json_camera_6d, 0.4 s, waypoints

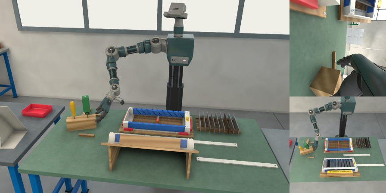R -322 136 1692, -75 65 14, 21 43 -88, 96, tips 15 -9 124, 24 102 126, 6 103 125, -10 41 66, -22 39 59. Base. Camera 926, 0 -90 -43
{"arm": {"position": [-0.322, 0.136, 1.692], "rotation": [0.629, 0.627, 0.459, 0.212, 0.430, -0.878], "gripper": 0.096, "thumb": [0.015, -0.009, 0.124], "index": [0.024, 0.102, 0.126], "middle": [0.006, 0.103, 0.125], "ring": [-0.010, 0.041, 0.066], "little": [-0.022, 0.039, 0.059]}, "base": [0.000, 0.000, 0.000]}

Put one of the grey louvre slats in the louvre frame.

{"arm": {"position": [-0.302, 0.089, 1.674], "rotation": [0.630, 0.627, 0.459, 0.211, 0.430, -0.878], "gripper": 0.096, "thumb": [0.015, -0.009, 0.124], "index": [0.024, 0.102, 0.126], "middle": [0.006, 0.103, 0.125], "ring": [-0.010, 0.040, 0.066], "little": [-0.021, 0.039, 0.059]}, "base": [0.000, 0.000, 0.000]}
